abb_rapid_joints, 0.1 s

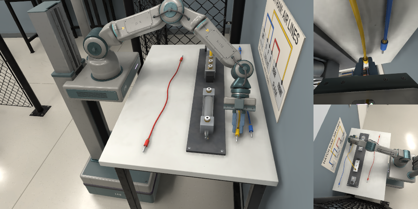R joints -6 66 -32 69 -19 45 -76, 687 -278 879, -2 -68 -73, 99 -11 8, 14. Torso joints 547. Base. Camera 586 -909 1542, -23 73 -64, 97 21 -11
MoveAbsJ [-5.5,66.4,-32.3,68.7,-18.8,45.0,-76.3], vmax, fine, tool0;
g_MoveTo 13.6;
Set_torso [547.3];
Set_base [0.0,0.0,0.0];

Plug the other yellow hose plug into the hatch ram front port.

MoveAbsJ [-4.4,62.0,-31.2,72.7,-16.0,40.9,-73.6], vmax, fine, tool0;
g_MoveTo 0.3;
Set_base [-0.1,0.0,0.0];
